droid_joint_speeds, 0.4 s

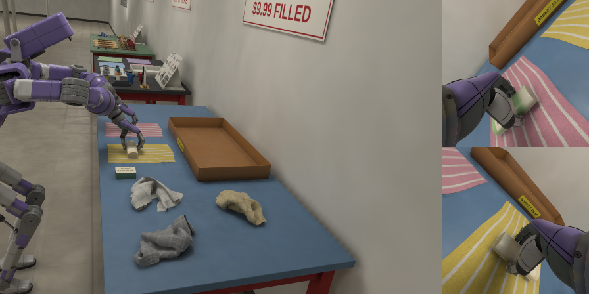R joints -43 140 59 110 51 -66 83, 570 -169 26, -1 -18 -98, 100 -5 0, 44, tips 15 18 124, 21 77 125, 4 78 125, -12 78 121. L joints 113 38 -90 106 43 -80 66, 582 121 28, 1 18 -98, -100 5 0, 44, tips 16 -18 124, 21 -77 125, 4 -78 126, -12 -77 121. Torso joints 326. Base. Camera 347 -1722 694, 37 85 -37, 93 -35 12

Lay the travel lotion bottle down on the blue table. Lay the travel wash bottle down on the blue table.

[-0.03, 0.01, -0.01, -0.02, -0.03, 0.02, 0.02, 0.69, 0.000, 0.000, 0.000, 0.000, 0.000, 0.000, 0.000, 0.000, 0.000, 0.000, 0.000, 0.000, -0.02, -0.01, -0.02, -0.02, -0.03, 0.02, 0.02, 0.69, -0.004, -0.001, 0.002, -0.003, 0.000, -0.001, 0.000, 0.000, 0.000, 0.000, 0.000, 0.000, 0.000, 0.000, 0.000, 0.000]
